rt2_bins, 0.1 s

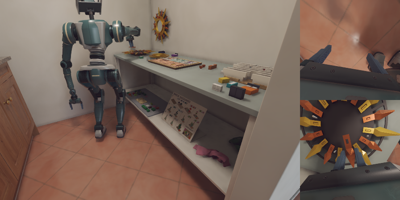R 583 -287 906, -10 -17 -98, -84 54 0, 29. L 95 375 294, -1 1 -100, 0 -100 -1, 110. Base. Camera -1436 -425 1084, 90 -3 -43, -5 -100 -3

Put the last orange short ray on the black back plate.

0 128 128 128 128 128 128 212 128 128 128 128 128 128 0 134 132 131
